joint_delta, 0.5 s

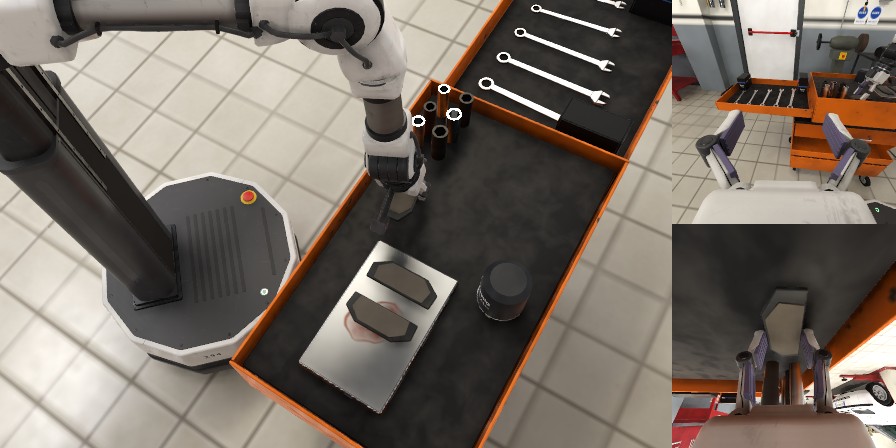R joints 90 9 85 -76 18 12, 539 -257 808, 19 28 -94, -82 57 0, 45. L joints 89 43 107 98 -90 -19, 462 329 996, 78 -63 -7, -63 -78 -2, 96. Torso joints 845. Camera 384 -814 1774, 1 47 -88, 97 -21 -10

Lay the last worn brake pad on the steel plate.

R572553617711500334490 L500501501499500499500
